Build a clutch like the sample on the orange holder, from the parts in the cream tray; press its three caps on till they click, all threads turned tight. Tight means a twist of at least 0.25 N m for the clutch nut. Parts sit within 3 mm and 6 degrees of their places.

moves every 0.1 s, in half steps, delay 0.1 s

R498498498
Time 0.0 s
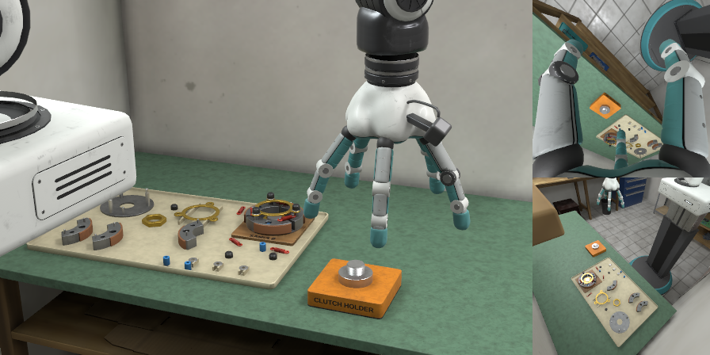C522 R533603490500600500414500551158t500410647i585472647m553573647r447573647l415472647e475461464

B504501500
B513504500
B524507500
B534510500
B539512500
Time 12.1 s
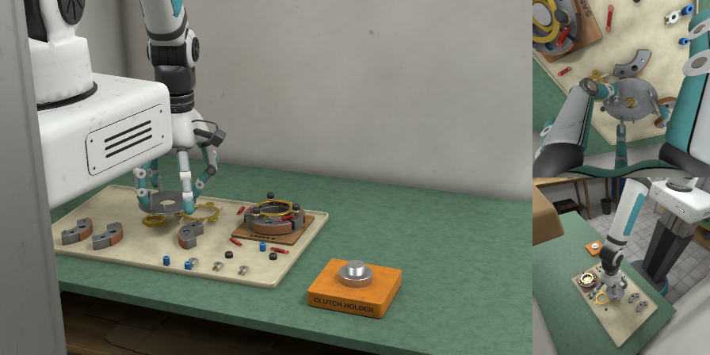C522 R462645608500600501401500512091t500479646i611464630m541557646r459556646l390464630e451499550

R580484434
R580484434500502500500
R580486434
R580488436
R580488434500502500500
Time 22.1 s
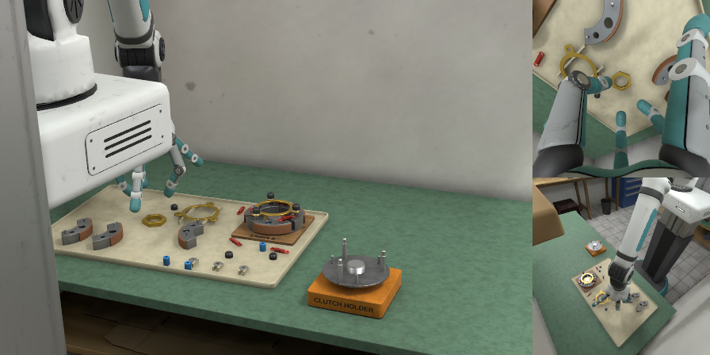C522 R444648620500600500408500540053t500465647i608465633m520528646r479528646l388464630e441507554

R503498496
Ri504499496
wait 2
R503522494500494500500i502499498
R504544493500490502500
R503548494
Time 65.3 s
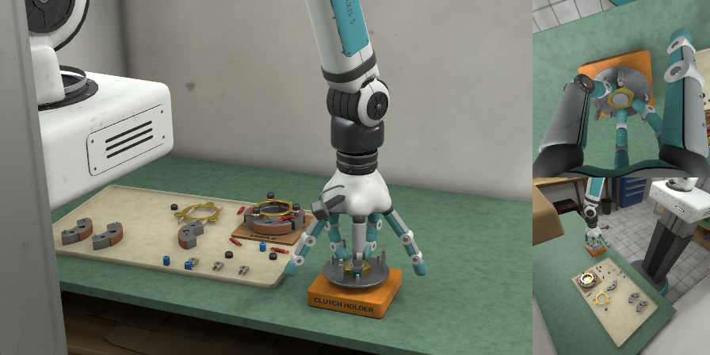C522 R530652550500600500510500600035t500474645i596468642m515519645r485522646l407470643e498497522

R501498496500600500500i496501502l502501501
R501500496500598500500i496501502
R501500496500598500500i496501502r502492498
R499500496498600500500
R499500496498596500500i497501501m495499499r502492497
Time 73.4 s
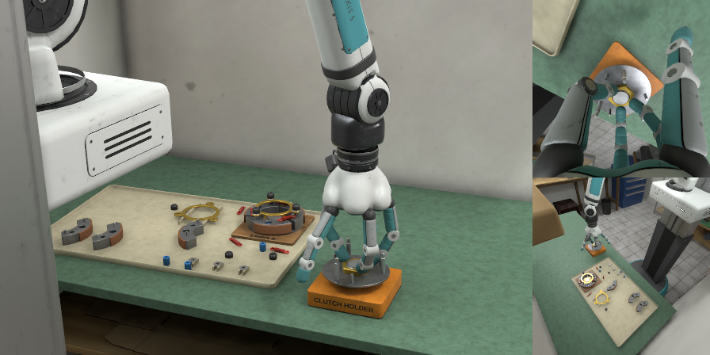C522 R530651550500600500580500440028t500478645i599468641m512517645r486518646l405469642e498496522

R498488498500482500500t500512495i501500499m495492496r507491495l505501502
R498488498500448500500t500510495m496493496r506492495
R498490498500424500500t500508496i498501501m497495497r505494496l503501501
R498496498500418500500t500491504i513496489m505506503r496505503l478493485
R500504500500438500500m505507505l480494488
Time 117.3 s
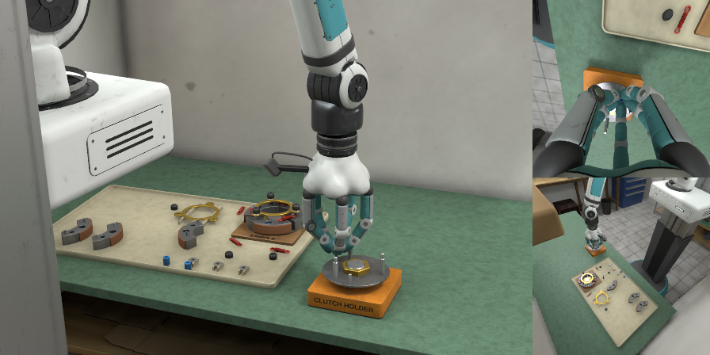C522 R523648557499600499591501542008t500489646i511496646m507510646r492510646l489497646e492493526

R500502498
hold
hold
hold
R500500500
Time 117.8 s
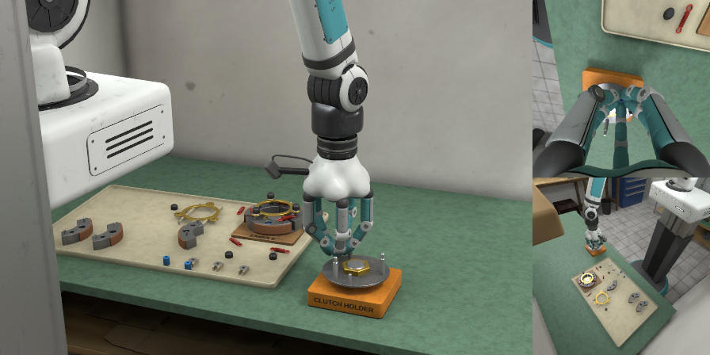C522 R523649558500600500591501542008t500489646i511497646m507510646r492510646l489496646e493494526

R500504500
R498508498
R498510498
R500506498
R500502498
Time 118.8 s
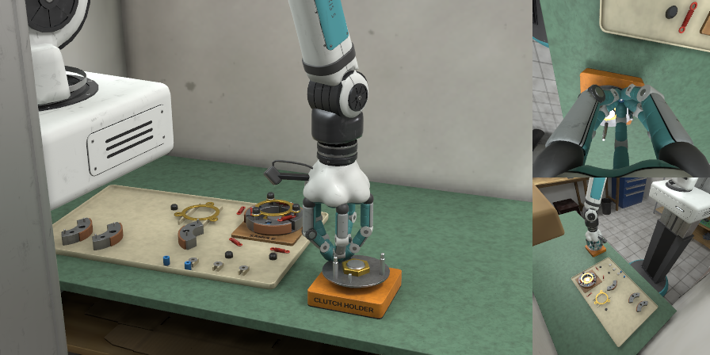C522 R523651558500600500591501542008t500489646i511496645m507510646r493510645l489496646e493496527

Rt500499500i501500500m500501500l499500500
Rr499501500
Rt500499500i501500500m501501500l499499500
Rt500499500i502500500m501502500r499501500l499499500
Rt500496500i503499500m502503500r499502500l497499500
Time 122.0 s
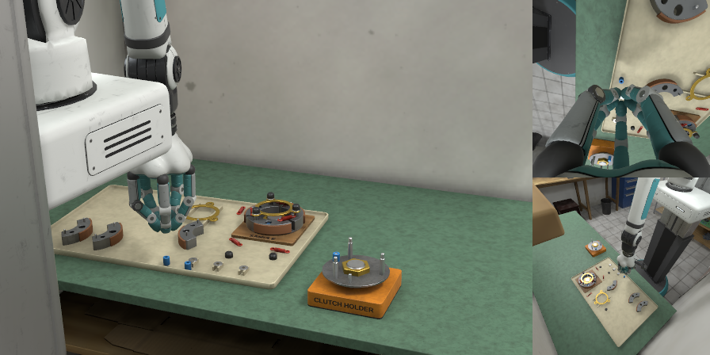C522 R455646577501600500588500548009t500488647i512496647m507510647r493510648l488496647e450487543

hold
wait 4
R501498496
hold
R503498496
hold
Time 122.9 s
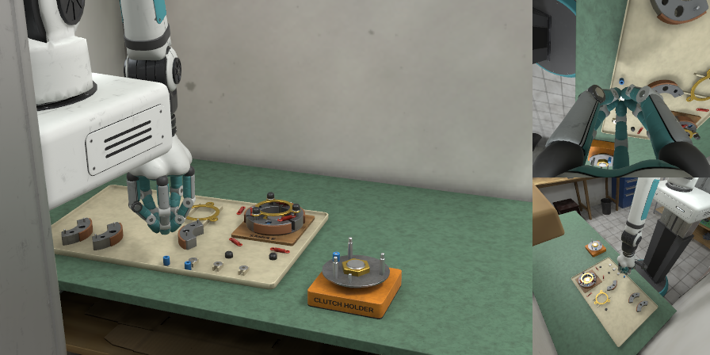C522 R455646577500600500588500548009t500488647i512496647m507510647r493510648l488496647e450487544

hold
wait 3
R498520498
R498542500
R498548500
R500540498
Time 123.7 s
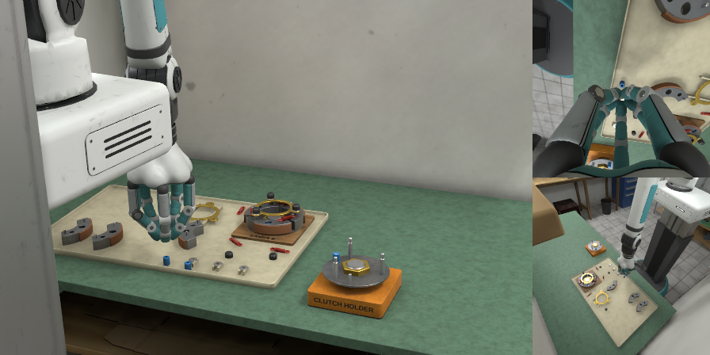C522 R455651577500600500588500548009t500488647i512496647m507510647r493510648l488496647e450491546

R501528496
R501518496
R500512498
R500508498
R502502500
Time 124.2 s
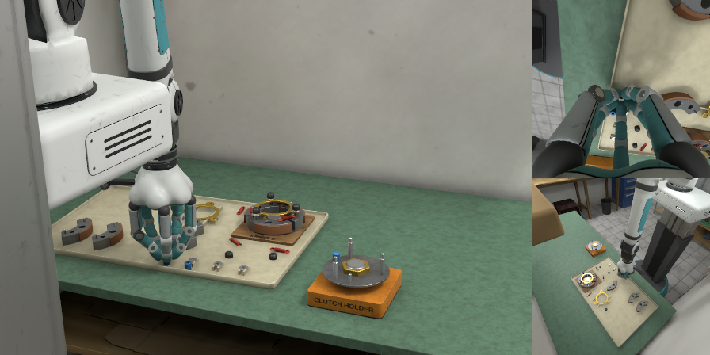C522 R455659577500600500588500548009t500488647i512496647m507510647r493510648l488496647e451498550

R504498503
R507496507
R508498510
R507498507
R505498505
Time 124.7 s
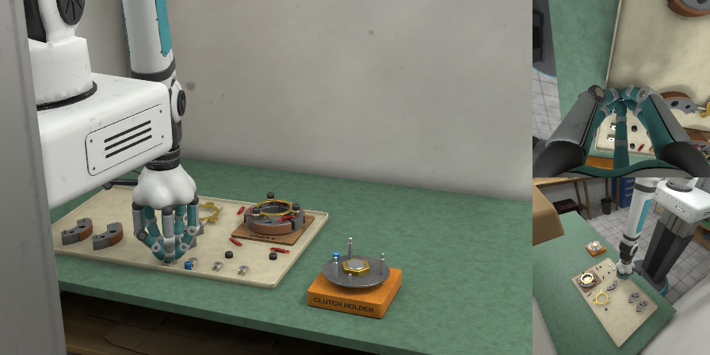C522 R456659579500600500588500548009t500488647i512496647m507510647r493510648l488496647e451499550

R502496502
R500494498
hold
R500496498
hold
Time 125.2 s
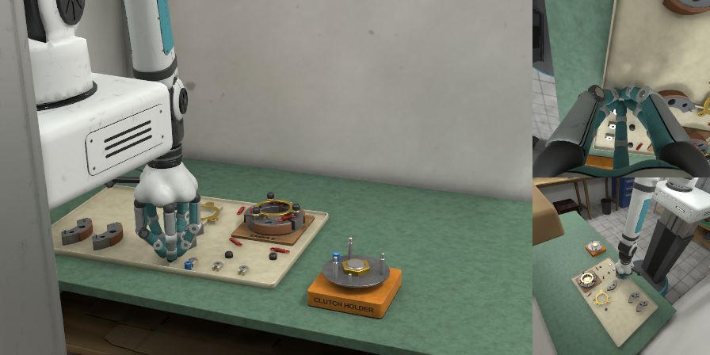C522 R456659580500600500588500548009t500488647i512496647m507510647r493510648l488496647e451499550

hold
R500486498t500499500i501500500m501500500r500501499l499500499
R501474496t500496500i504499500m503503500r498503499l496499499
R501462496t500495499i505498499m503504499r497504499l495498499
R501454496t500496500m502504500
R500456498i503499500
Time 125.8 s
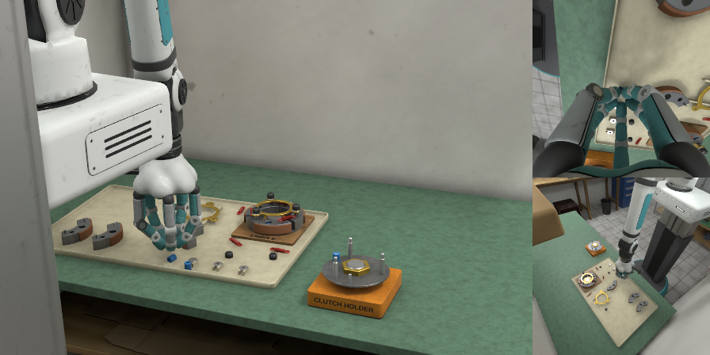C522 R456654580500600500588500548014t500484647i514496647m509512646r491512646l486495646e451494548

R500464498
R500478498
R500490498
R500496498
hold
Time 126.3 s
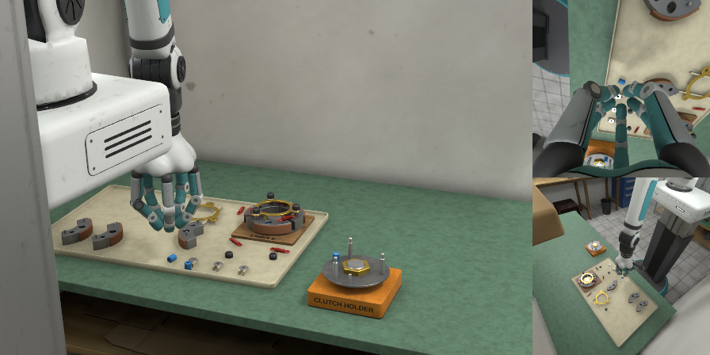C522 R456646580500600500588500548019t500482647i517495646m510515647r490514646l483494646e450488544

hold
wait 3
R500524500
R500548502
R500550502
R498542500
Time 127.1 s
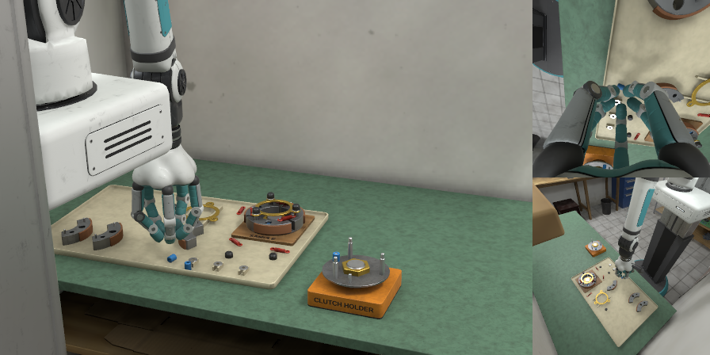C522 R456653580500600500588500548019t500482647i517495646m510515647r490514646l483494646e451493547

R498532498
R501522496
R503514496
R500508498
hold
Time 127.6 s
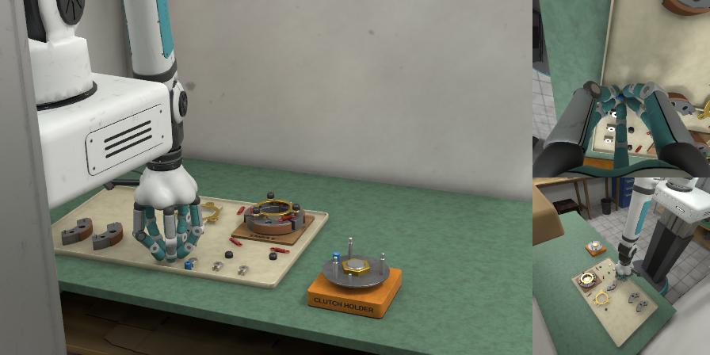C522 R456661580500600500588500548019t500482647i517495646m510515647r490514646l483494646e451500550

R500500498
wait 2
Rt500502500i499500500m499498500r501499500l501501500
Rt500506500i496501500m497495500r503496500l504502500
hold
Rt500506500i495502500m497495500r503496500l504501500
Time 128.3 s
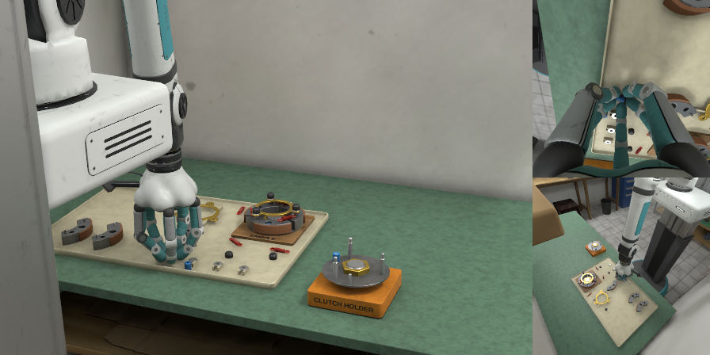C522 R456661580500600500588500548014t500486647i515495647m509512647r491512647l485495647e451501551

Ri495502500m499499500r503496500
Rt500503498i497501498m497496497r502497498l504501498
Rt500506496i494502495m494492494r504494495l508503495
Rt500505496l507502496
Rt500505497m495493495r503496497
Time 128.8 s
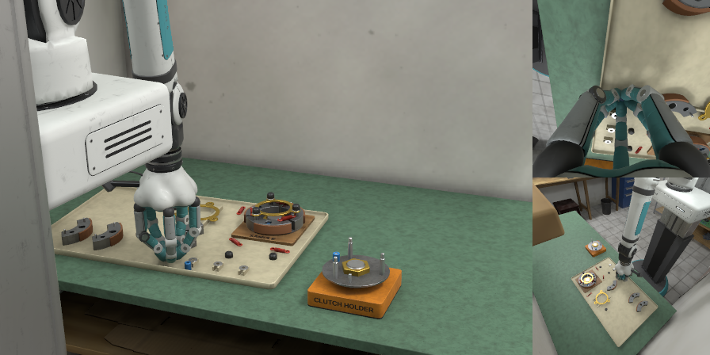C522 R456661580500600500588500548007t500489647i511497645m507510647r494509645l488496646e451501551

Rm495494496
hold
hold
R503486496i496501498m496494496r502496497
R505474495500498500500l505503497
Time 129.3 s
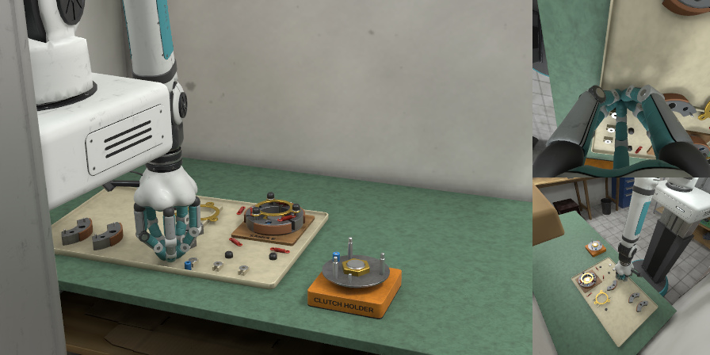C522 R456660580500600500588500548005t500490646i510497644m506510646r495508645l488496646e451501551

R519468485500492500500l505502497
R538464475500488500500r502497498
R558462466500484502500t500500501i501499502m500499501r499501502l501500501
R571464461500478500500t500499500i502499501m501500500r498502501l499500500
R579466452500474500500t500503498i496501498m497495497r502498498l505502497
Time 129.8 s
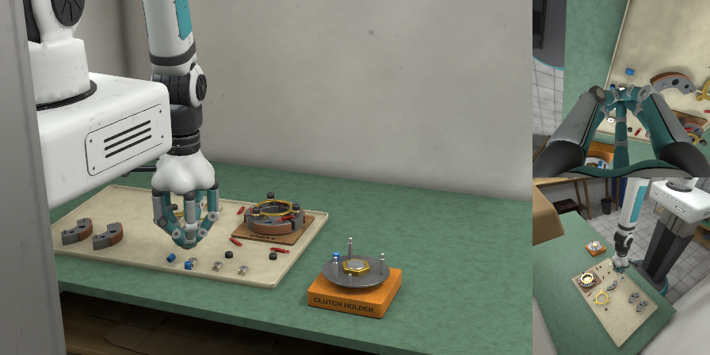C522 R466651575500600500582500557006t500489647i512497646m507510647r494508645l488496647e457493545

R583466449500474500500t500501500i499500501m499498500r501500501l503501500
R588468448500474500500t500501500i499500500m498498499r501500500l502501499
R590472448500472500500t500503499i497501499m497496498r501498499l504501498
R590474446500470500500t500501500i499500500m499498499r500500501l502501500
R590476446498470498500t500502499i498500499m498497498r501499500l503501499
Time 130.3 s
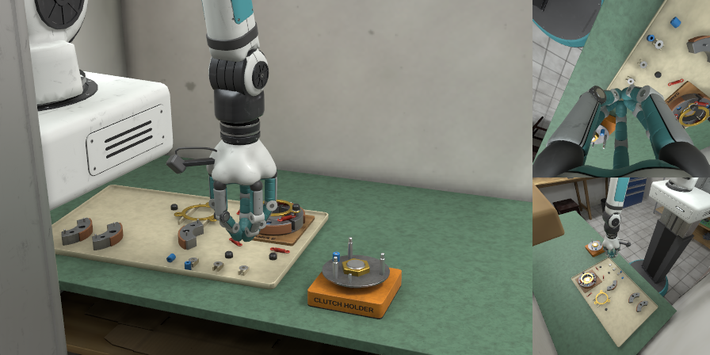C522 R490643561499600501564500577006t500489647i511497646m507509647r494509645l488496646e472484534

R590478448498472498500t500503498i496501498m497495497r502497498l505502497
R590480448500472500500t500501499i498501500m499499499r501499500l503501499
R587484450500472500500t500501500m499499500
R554492466500482498500
R517498487t500501500
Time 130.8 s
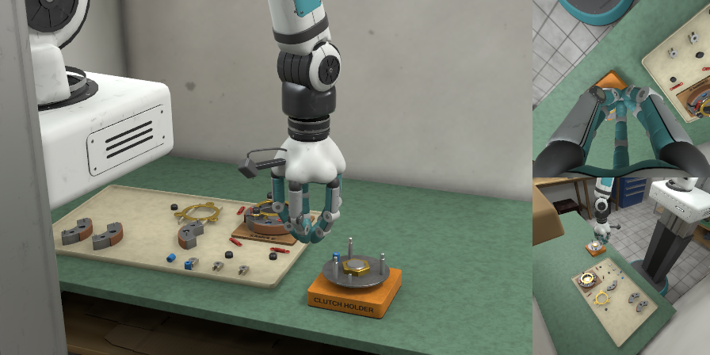C522 R514638548499600501542500591007t500489647i512497647m507510647r493509647l488496647e486481521

hold
Ri498500499
hold
Rt500500499i499500499m499499499l502500499
R491494502500506500500t500497499i502499499m501502499r498502499l498499499
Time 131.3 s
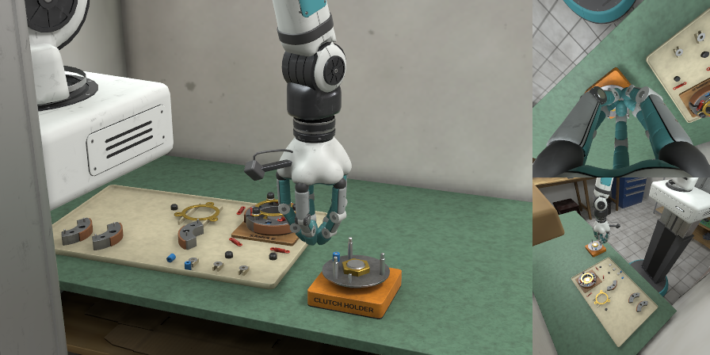C522 R515638548500600501541500591007t500489647i511496647m507510648r493509647l488496648e487481520

R482490509500514500500t500494499i505498499m503505499r496505499l495498499
R466492518500526500500t500493500i507498500m504506499r495506500l494498499
R452496525500536500500
R439502533500546500500
R427506541500556500500
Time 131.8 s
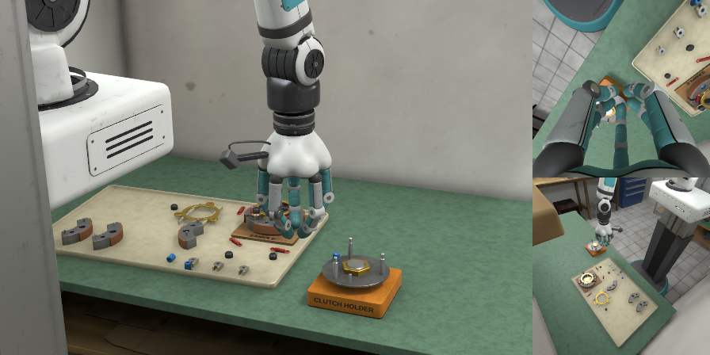C522 R506637552500600500561500579021t500481647i518494647m511515646r489515647l483494646e483480522

R418508545500562500500r500501500
R413510546500566500500
R413514546502568500500
R413516546502570502500
R413516546502568502500
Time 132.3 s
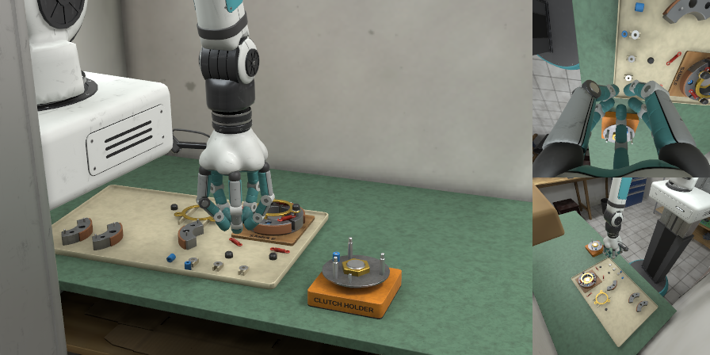C522 R483641566501600500595499530023t500481647i519494647m511516646r489516647l482494646e469482533

R413518548500568500500
R420520543500562500500
R431520537502554500500
R448518528502544502500
R461516521502532502500
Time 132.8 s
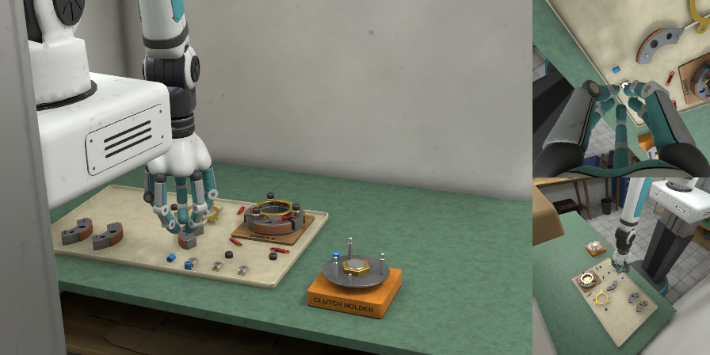C522 R461646578501600499596499473023t500481647i519494647m511516646r489516647l482494646e454487543

R478512510502520500500
R491508504
hold
hold
hold
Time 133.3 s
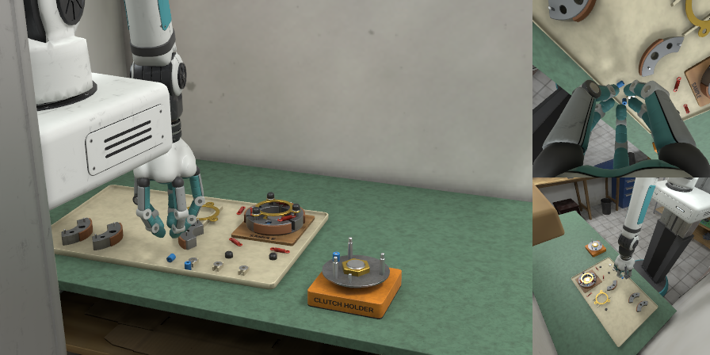C522 R457649580500600500592500461023t500481647i519494647m511516646r489516647l482494646e451491546

hold
hold
R500498498500502500500
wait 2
R499522496500494500500
R499544494500490502500
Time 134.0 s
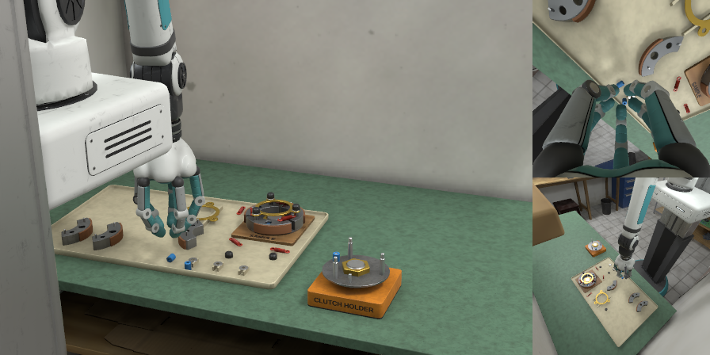C522 R457649581500600500592500460023t500481647i519494647m511516646r489516647l482494646e451491546

R499546496
R500538498502498500500
R500528498
R501518496
R501510496
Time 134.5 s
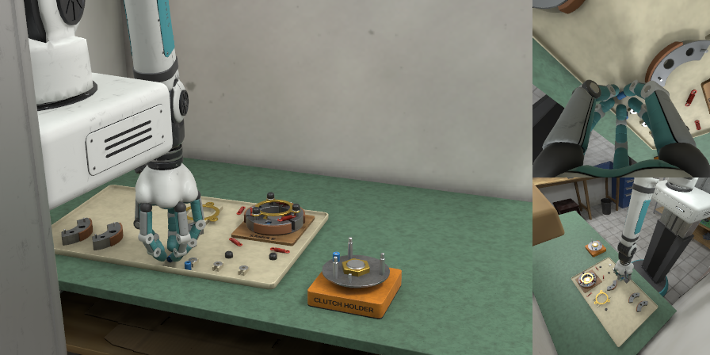C522 R456660580500600500594500465023t500481647i519494647m511516646r489516647l482494646e452500550

R500504498
hold
hold
Rt500504500i496501500m498497500r502497500l503501500
R500500498t500505500i495501500m498496500r503496500l504502500
Rt500505500m497496500r503496500l504502500
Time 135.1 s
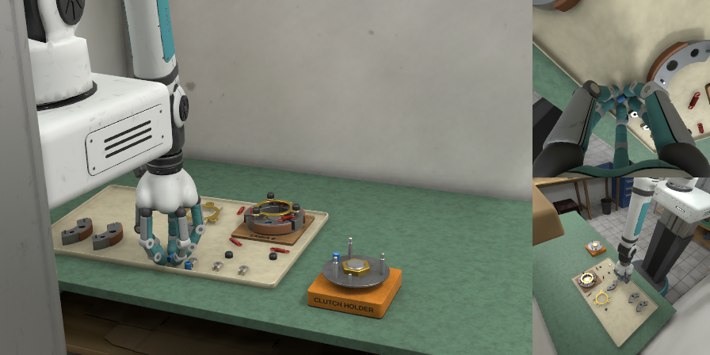C522 R456662580500600500594500465020t500483647i517495647m511515647r489515647l483494647e452501551

Rt500505500i495501500m497496500r503496500l505502500
Rt500504500i495502500m497496500r503496500l505501500
Rt500501499i498501499m499498499r501498499l502501499
Rt500502498i496502497m498497497r503496497l504501497
hold
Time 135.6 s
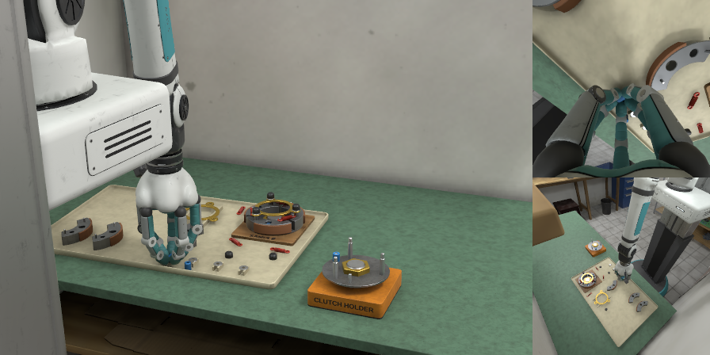C522 R456662580500600500594500465010t500488647i513496647m508511647r492511647l486496647e452501551

Ri496501497r502498498
hold
Rm499498499
hold
hold
R500490498
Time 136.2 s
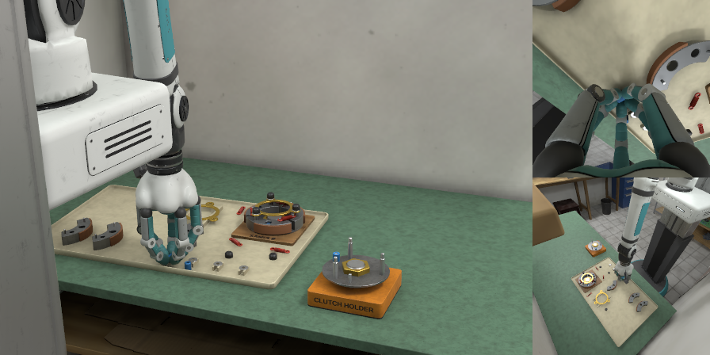C522 R456662580500600500594500465009t500488646i513496646m508511646r493511646l487496646e452501551

R499482496
R488474489
R473470482
R463478479
R464490477
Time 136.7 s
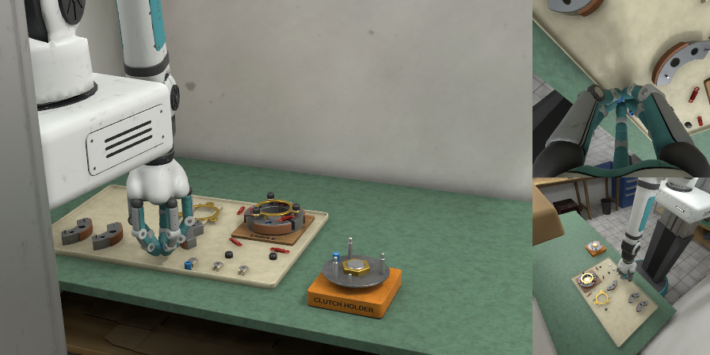C522 R452656578500600500594500465009t500488646i513496646m508511646r493511646l487496646e449497549

R475498483
R489504492
hold
hold
R500498498500502500500
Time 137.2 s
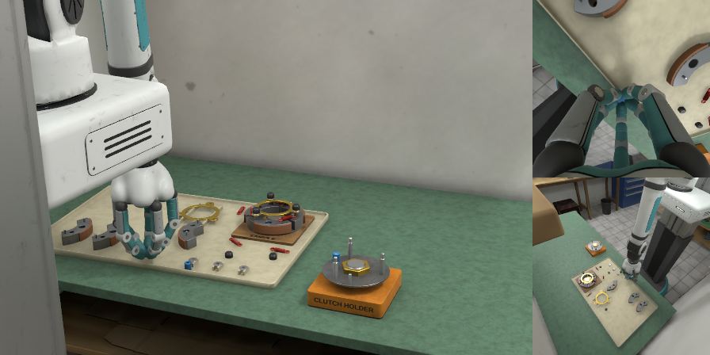C522 R448657575500600500594500465009t500488646i513496646m508511646r493511646l487496646e445495549

hold
hold
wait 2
Ri495500498m499499499r501497498l504501498
hold
hold
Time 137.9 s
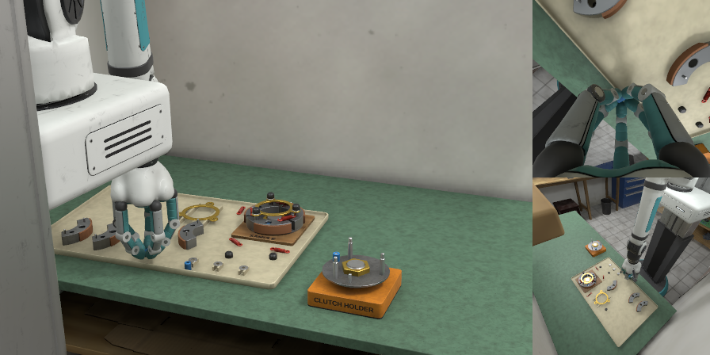C522 R447657575500600500593500464009t500488646i513496646m508511646r492511646l487496646e445495549

R501506496
R501514496
R500514498
R500508498
hold
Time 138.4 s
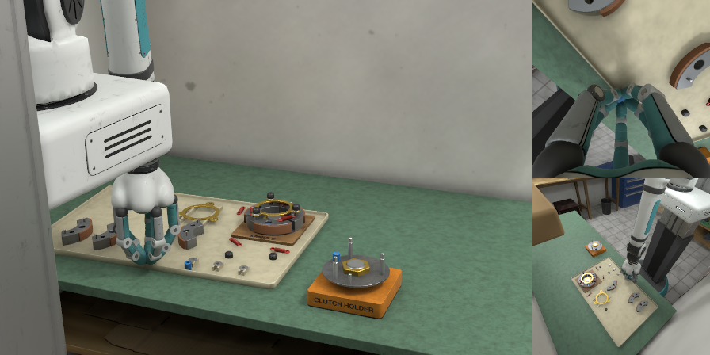C522 R447659575500600500593500464009t500488646i513495646m508511646r492510646l487496646e445498550

R500500498
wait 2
Ri497500499r501499500l503500499
Rt500501500i499500500m500499500r500499500l501500500
Rt500499500i501500500m500501500r500501500l499500500
Rm501501500
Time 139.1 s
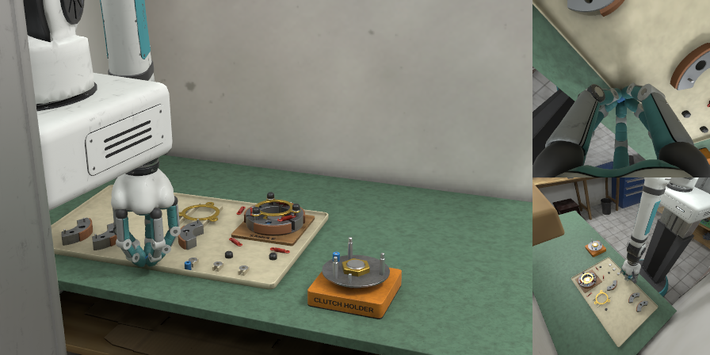C522 R447660575500600500593500464010t500488646i513495647m508511646r492511646l486496647e445498550

Rt500499500r499501500
Rt500498500i501499500m501501500r499501500l499500500
Rt500496500i503499500m502503500r498503500l497499500
Rt500490500i507498500m504506500r496506500l493498500
Rt500487500i510497500m507509501r494509500l490497500
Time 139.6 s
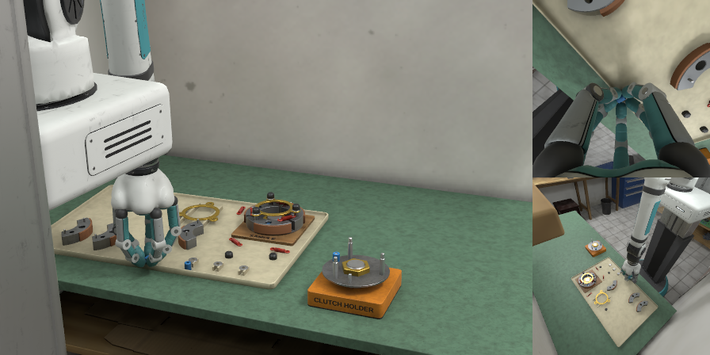C522 R447660575500600500593500464014t500486646i515495646m509513646r491512646l485495646e445498550

Rt500485500i510497500m507509501r493509501l490497500
Rt500490501m505506501r495506501
Rt500497501
hold
Rt500502500
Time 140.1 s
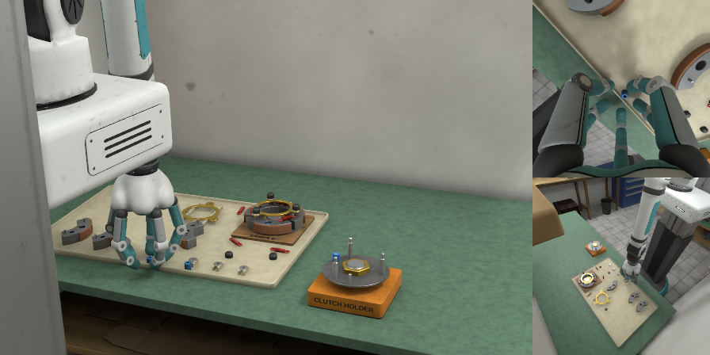C522 R447660575500600500593500464041t500470646i526491646m516523647r484522647l474492646e445498550

Rt500502500
hold
hold
R502484498
R502468498
R502454500
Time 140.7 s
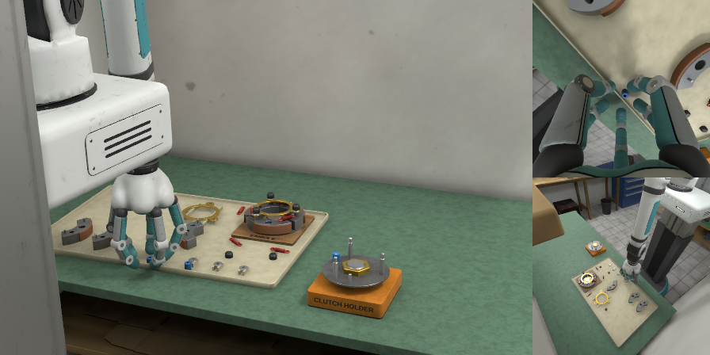C522 R448659575500600500593500464040t500472647i527491646m517523647r484522647l473492646e446497550

R503448505
R504454509
R503468507
R502484502
hold
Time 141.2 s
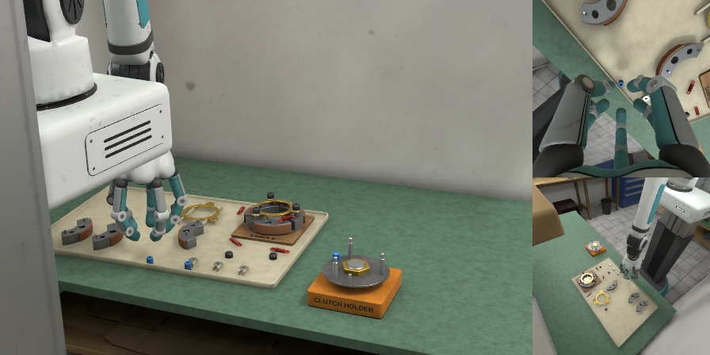C522 R448647577500600500593500464040t500473647i527491646m517523647r484522647l473492646e445488545

hold
R501522494500494500500t500502500i499500500m499499500r501499500l501500500
R502542492500490500500t500505500i496502500m497496500r503496500l504501500
R501544494500490500500t500508500i492503500m495493500r505493500l508502500
R502534498500490500500t500505500i490503500m494492500r503496500l510503500
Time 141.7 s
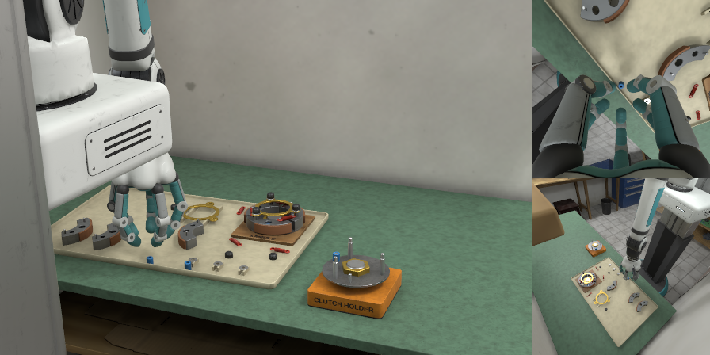C522 R448652576500600500595500468037t500474647i526492646m516522647r484521647l474492646e446492547

R501526496t500505500i495501500m497496500r503495500l505501500
R501520496502498500500t500504500i495501500m497496500r503496500l505501500
R500514498t500506497i493502496m495494496r505493496l506502496
R500510498t500501500i499501500m499499500r501499500l501501500
Rt500502499i497501498m498497498r503497498l503501498
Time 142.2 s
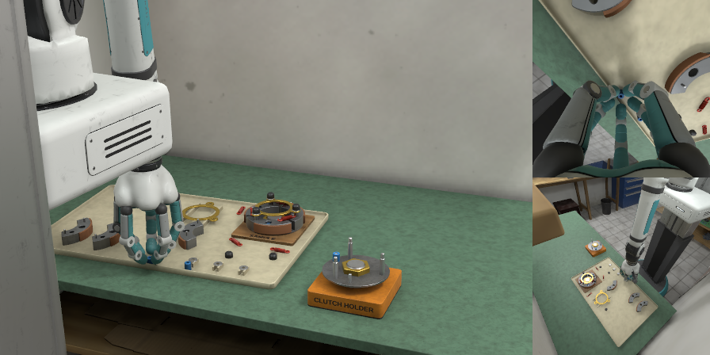C522 R448659577500600500596500472018t500483646i516495646m510514646r490514646l484494646e446498550

Rt500506497i491503495m495492495r506492495l509503495
Rt500512493i484505490m490486490r510486490l516505490
Rt500509495i488504493m492489492r508489492l512504493
Rt500495503i506499504m503505504r497505504l494498504
Rt500498504i504500505m502502504r498502504l496499505
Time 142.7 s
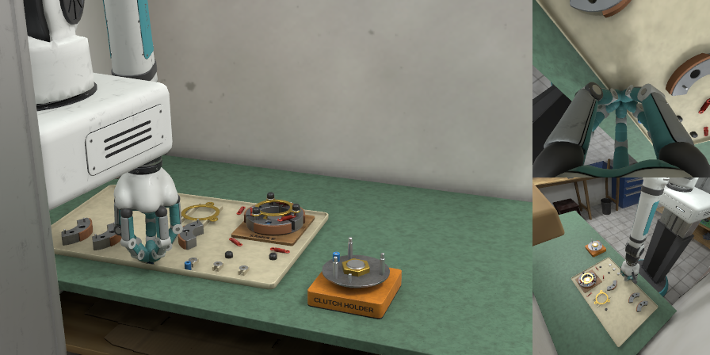C522 R448660577500600500596500472004t500489643i509497642m506508642r494508642l491496642e446499550

Ri502500504m501501504r499501504l498500504
Rt500503501i498501501m498498501r502498501l502501502
Rm499499500r501499500l502501500
Rt500505498i494502497m496495497r503496497l505502497
Rt500506497i492502496m495494496r504494496l506503496
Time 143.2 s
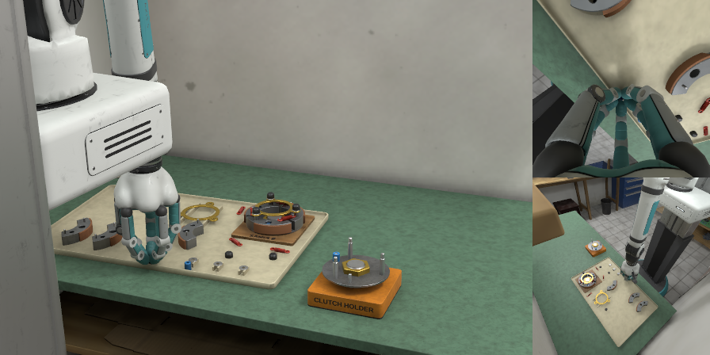C522 R448660576500600500596500472008t500487647i512496647m507510647r493510647l488496647e446498550

hold
hold
R501500496t500495500i504498500m502504500r498504500l496499501
hold
Rm502504500l496499501
Ri502499501r498502501l496500501
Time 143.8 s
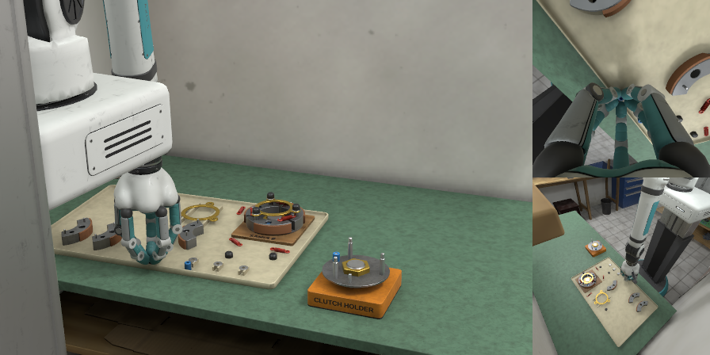C522 R448660576500600500596500472012t500485646i513496646m508511646r492511646l488495646e446499550

R500500498
R500502498r499502501l496500501
hold
Rr498502502l496499502
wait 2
Rt500503500i496501500m498498500r501499501l501500501
Rt500504500i495501500m498496500r502498501l505501500
Rr502497501
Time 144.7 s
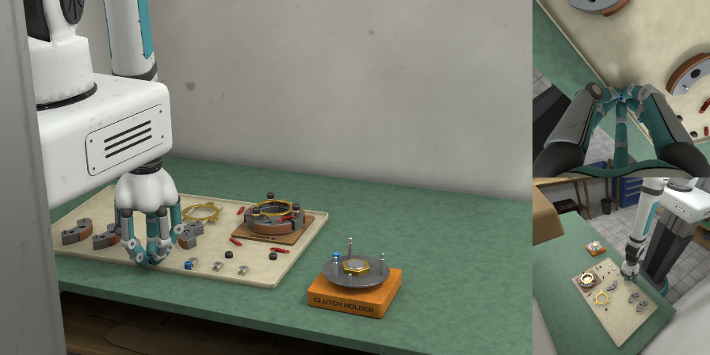C522 R449660576500600500596500472012t500486646i513496647m508512646r492511646l485495647e446499550

Rt500501500i497501499m499498499r500499500l503501499
Rt500504498i493503496m496495496r503496497l506502496
R500504500
Rt500504498i493503496m496495497l507502496
Ri494501497m498497499
